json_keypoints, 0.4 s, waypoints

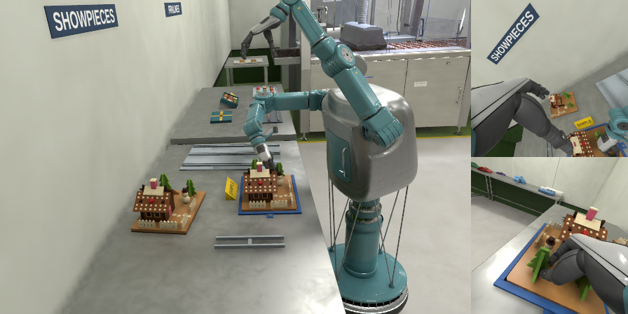R 450 29 39, -38 17 -91, 33 94 3, 0, tips 15 37 124, 16 54 126, 6 44 66. L 496 9 525, 6 0 -100, -100 0 -6, 96, tips 15 12 123, 21 -106 124, 4 -106 125. Base. Camera 870 1357 711, -17 -90 -39, -98 21 -6
{"right": {"points": [496.6, 9.0, 147.5, 447.2, 19.4, 38.2, 453.7, 38.3, 38.9], "thumb": [15.4, 37.4, 124.4], "index": [16.2, 53.9, 125.9], "middle": [6.1, 44.4, 65.6]}, "left": {"points": [488.7, 9.2, 644.4, 438.1, 9.3, 521.0, 553.9, 9.4, 528.1], "thumb": [15.2, 12.0, 123.1], "index": [21.2, -105.7, 124.2], "middle": [4.1, -106.2, 125.3]}, "base": [0.0, 0.0, 0.000]}

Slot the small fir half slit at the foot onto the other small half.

{"right": {"points": [496.4, 8.9, 142.3, 447.0, 19.4, 33.0, 453.6, 38.3, 33.6], "thumb": [15.9, 40.9, 123.9], "index": [16.7, 49.9, 124.9], "middle": [6.1, 44.6, 65.7]}, "left": {"points": [489.7, 9.3, 644.4, 438.1, 9.0, 521.5, 553.9, 9.7, 527.6]}, "base": [0.1, 0.1, 0.000]}
